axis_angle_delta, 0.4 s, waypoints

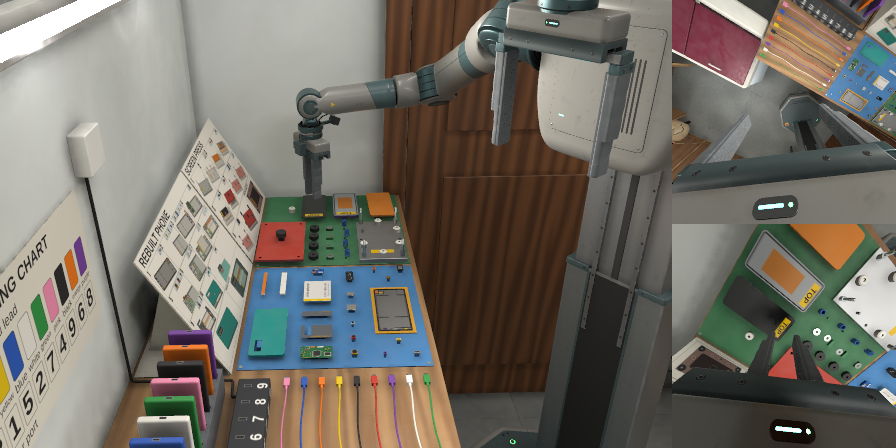R 190 -780 87, 0 1 -100, 12 99 1, 33. L 500 152 562, 0 0 -100, 0 -100 0, 128. Base. Camera 1152 577 843, -54 -70 -46, -79 62 -2

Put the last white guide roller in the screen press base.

right position: 2.0 -8.0 -3.0; rotation: -0.34 -0.01 -0.94 2.7
left position: 0.0 0.0 0.0
base: 0.0 0.0 0.0
